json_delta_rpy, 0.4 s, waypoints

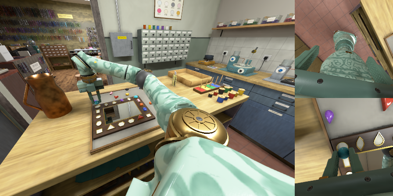R 531 -401 1127, 0 0 -100, -67 -74 0, 24. L 337 90 1392, 0 0 -100, 0 -100 0, 110. Base. Head -68 32. Camera 90 -83 1429, 33 -79 -52, -92 -38 0

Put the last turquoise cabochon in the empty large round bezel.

{"right": {"position": {"x": 2.7, "y": 2.1, "z": -9.3}, "rotation": {"roll": 0.1, "pitch": -0.1, "yaw": 0.0}, "grip": 0.00}, "left": {"position": {"x": -0.7, "y": -0.3, "z": -0.2}}, "head": {"pan": 0.1, "tilt": 0.0}}
